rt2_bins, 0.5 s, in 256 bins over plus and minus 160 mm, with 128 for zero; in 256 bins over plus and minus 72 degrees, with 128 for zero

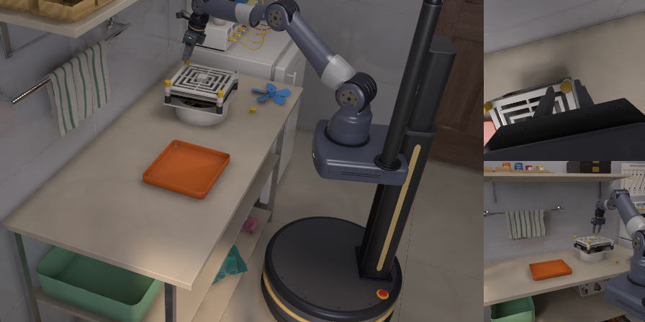R 683 -328 179, 27 -4 -96, -20 -98 -1, 40. Base. Camera 402 1614 1087, 1 -81 -58, -100 -6 7

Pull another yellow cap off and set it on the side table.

0 128 128 112 128 128 128 162 128 128 128
